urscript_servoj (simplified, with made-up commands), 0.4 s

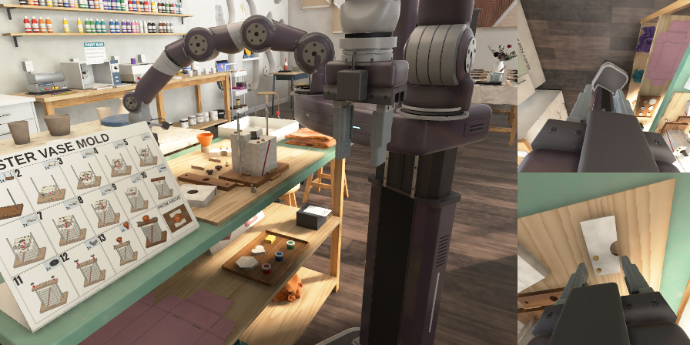R joints 38 71 15 47 0 49 -65, 482 -515 922, -2 1 -100, 46 -89 -2, 64. L joints 20 -4 30 112 0 42 0, 341 288 1156, -1 -1 -100, 35 -94 0, 42. Torso joints 849. Base. Camera 700 655 1307, -45 -83 -34, -88 48 -3
right: servoj([0.6573, 1.2316, 0.2577, 0.8176, -0.0010, 0.8503, -1.1403])
right: rq_move(80)
left: servoj([0.3510, -0.0624, 0.5197, 1.9524, 0.0063, 0.7404, 0.0019])
left: rq_move(141)
set_torso([0.849])
set_base([0.000, 0.000, 0.0000])

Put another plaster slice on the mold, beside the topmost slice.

right: servoj([0.6570, 1.2325, 0.2623, 0.8178, 0.0018, 0.8355, -1.1414])
left: servoj([0.3500, -0.0606, 0.5195, 1.9509, 0.0052, 0.7413, 0.0037])
set_base([0.000, 0.000, -0.0001])
